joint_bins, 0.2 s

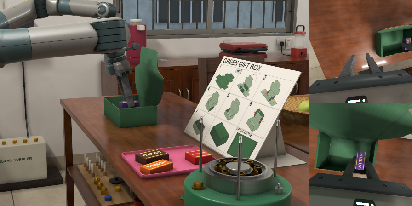R joints 97 22 -96 103 81 -83 81, 634 -41 81, 25 0 -97, 3 -100 1, 34. L joints 116 45 -113 94 115 -78 44, 635 267 161, 0 -18 -98, 3 -98 18, 44. Torso joints 553. Camera 175 -1673 439, 32 93 -21, 95 -32 0

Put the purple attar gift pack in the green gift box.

123 127 121 127 121 135 130 59 128 128 128 128 128 128 128 87 128
